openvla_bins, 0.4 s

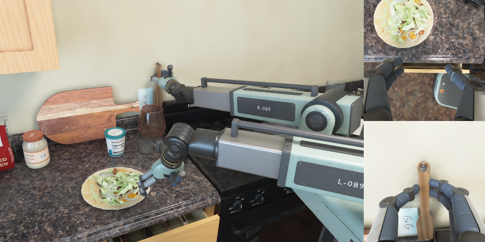R -107 -219 1401, -42 -44 80, 91 -14 40, 17, tips 0 -17 145, 12 17 146, -12 16 147. L -66 196 891, -25 63 73, 91 -11 41, 85, tips 0 52 145, 12 -51 147, -12 -50 146. Camera 707, 5 -89 -45

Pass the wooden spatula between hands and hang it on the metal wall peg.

128 128 128 128 128 128 37 128 114 134 128 139 131 128 141 133 128 128 128 128 128 128 174 128 128 128 128 128 128 128 128 128
